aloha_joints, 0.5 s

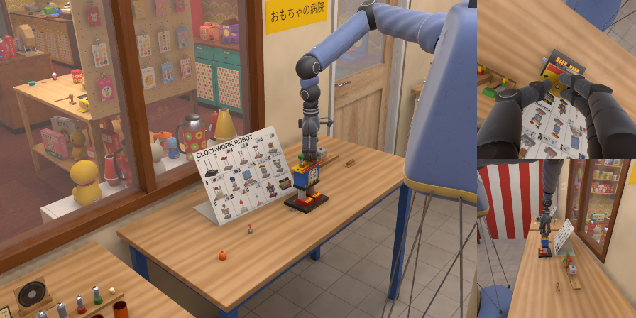R joints 95 51 -114 125 -72 -6 63, 571 -268 202, -4 0 -100, -15 99 1, 12, tips 0 -19 176, 15 13 178, -15 17 177. Torso joints 893. Base. Camera 20 1373 1000, 43 -80 -42, -89 -46 -5
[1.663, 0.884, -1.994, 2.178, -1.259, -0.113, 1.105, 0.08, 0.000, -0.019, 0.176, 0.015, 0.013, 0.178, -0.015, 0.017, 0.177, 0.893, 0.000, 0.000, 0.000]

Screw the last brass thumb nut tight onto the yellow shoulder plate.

[1.600, 0.926, -1.914, 2.185, -1.270, -0.140, 2.029, 0.00, 0.000, -0.011, 0.173, 0.015, 0.004, 0.175, -0.015, 0.010, 0.175, 0.894, 0.000, 0.000, 0.000]
